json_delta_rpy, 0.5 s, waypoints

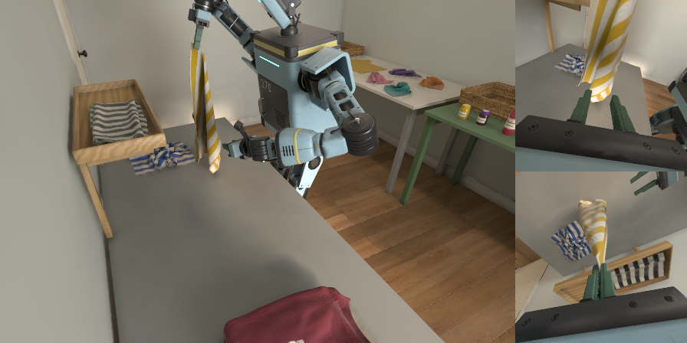R 394 -26 1365, 30 -1 -95, 18 98 5, 2. L 359 175 1043, 17 -92 -35, -98 -19 1, 34. Base. Camera 715 1145 1611, -36 -75 -56, -90 44 0

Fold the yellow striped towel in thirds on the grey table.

{"right": {"position": {"x": 6.4, "y": -3.7, "z": 0.3}, "rotation": {"roll": -5.5, "pitch": 1.1, "yaw": 18.0}, "grip": 0.00}, "left": {"position": {"x": -5.5, "y": -6.5, "z": -2.0}, "rotation": {"roll": -0.4, "pitch": -0.1, "yaw": 3.0}}, "base": {"forward": 0.1, "left": 0.0, "turn_left": 0.0}}
